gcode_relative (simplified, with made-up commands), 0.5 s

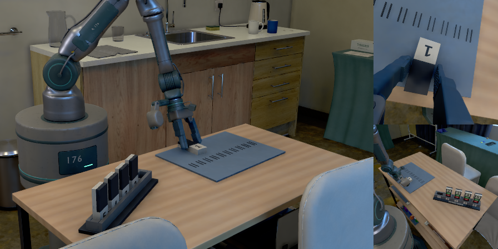R 313 361 28, 42 4 -90, 16 -99 3, 53. Base. Camera 1773 -577 697, -80 51 -32, 53 84 2

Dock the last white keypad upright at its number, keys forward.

G91 G1 X9.7 Y2.3 Z-0.5 A4.6 B-13.9 C-0.4 S53.1
